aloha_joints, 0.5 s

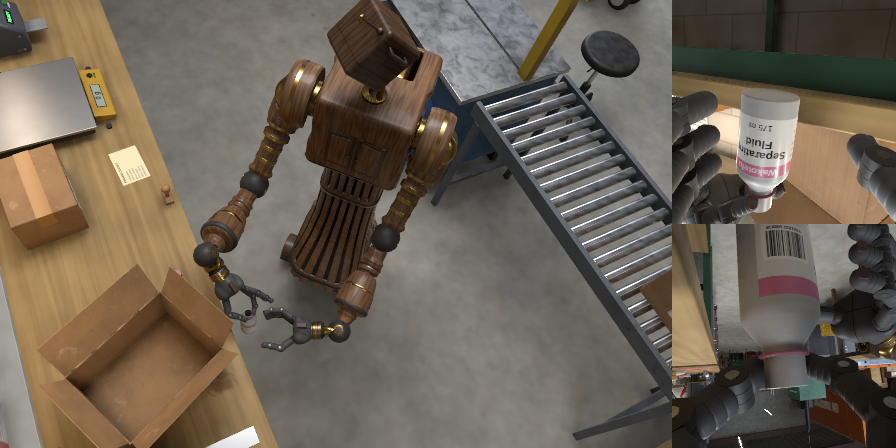R joints 27 9 80 57 -82 -152, 678 -131 928, 35 74 -57, -90 43 1, 17, tips 0 -17 143, 23 80 145, 0 17 145, -23 80 145. L joints 32 -7 43 -101 65 -12, 674 -63 842, 30 -94 -18, 95 30 0, 83, tips 0 51 145, 23 -50 147, 0 -50 147, -23 -50 147. Torso joints 777. Camera 1238 115 2655, -49 -5 -87, -33 93 13
[0.554, -0.130, 0.751, -1.769, 1.136, -0.206, 0.66, 0.000, 0.051, 0.145, 0.023, -0.050, 0.147, 0.000, -0.050, 0.147, -0.023, -0.050, 0.147, 0.477, 0.152, 1.396, 1.003, -1.427, -2.645, 0.13, 0.000, -0.017, 0.143, 0.023, 0.080, 0.145, 0.000, 0.017, 0.145, -0.023, 0.080, 0.145, 0.777]

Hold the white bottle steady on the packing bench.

[0.555, -0.130, 0.748, -1.767, 1.137, -0.208, 0.66, 0.000, 0.051, 0.145, 0.023, -0.050, 0.147, 0.000, -0.050, 0.147, -0.023, -0.050, 0.147, 0.574, 0.119, 1.206, 1.017, -1.475, -2.811, 0.02, 0.000, 0.007, 0.130, 0.023, 0.080, 0.145, 0.000, -0.021, 0.122, -0.023, 0.080, 0.145, 0.777]
